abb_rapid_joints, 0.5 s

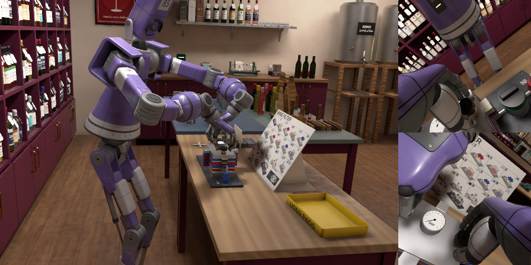R joints 73 42 -78 114 35 -67 55, 462 -68 146, -1 0 -100, 94 35 -1, 39, tips 15 20 124, 23 74 126, 6 74 125, -10 40 66. L joints 90 22 -92 74 114 -91 -110, 409 50 145, -1 -1 -100, 94 34 -1, 39, tips 15 -20 124, 24 -73 125, 7 -73 126, -10 -40 66. Torso joints 507. Base. Camera 758 -1631 618, -24 94 -25, 96 26 4
T_ROB_R: MoveAbsJ [72.7,42.1,-77.8,114.5,35.4,-67.3,55.2], vmax, fine, tool0;
T_ROB_R: g_MoveTo 38.7;
T_ROB_R: Set_thumb [15.0,19.9,124.0];
T_ROB_R: Set_index [23.3,73.5,125.8];
T_ROB_R: Set_middle [6.2,73.7,125.3];
T_ROB_R: Set_ring [-9.8,40.1,66.3];
T_ROB_L: MoveAbsJ [89.7,21.7,-91.8,73.5,114.0,-91.1,-110.3], vmax, fine, tool0;
T_ROB_L: g_MoveTo 38.6;
T_ROB_L: Set_thumb [15.2,-19.8,124.2];
T_ROB_L: Set_index [23.6,-73.4,125.1];
T_ROB_L: Set_middle [6.8,-73.3,125.5];
T_ROB_L: Set_ring [-10.1,-40.1,66.2];
Set_torso [506.8];
Set_base [0.0,0.0,0.0];

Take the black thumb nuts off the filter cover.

T_ROB_R: MoveAbsJ [70.2,36.9,-76.1,115.2,26.7,-82.4,72.1], vmax, fine, tool0;
T_ROB_R: g_MoveTo 26.0;
T_ROB_R: Set_thumb [15.1,25.8,124.0];
T_ROB_R: Set_index [23.3,66.0,125.3];
T_ROB_R: Set_middle [6.1,66.2,125.3];
T_ROB_R: Set_ring [-9.8,40.1,66.0];
T_ROB_L: MoveAbsJ [91.9,16.7,-95.3,70.1,112.1,-97.9,-123.4], vmax, fine, tool0;
T_ROB_L: g_MoveTo 25.9;
T_ROB_L: Set_thumb [15.3,-26.6,124.2];
T_ROB_L: Set_index [23.6,-67.2,125.1];
T_ROB_L: Set_middle [6.8,-65.5,125.6];
T_ROB_L: Set_ring [-10.1,-39.7,66.2];
Set_base [-0.2,0.0,0.0];
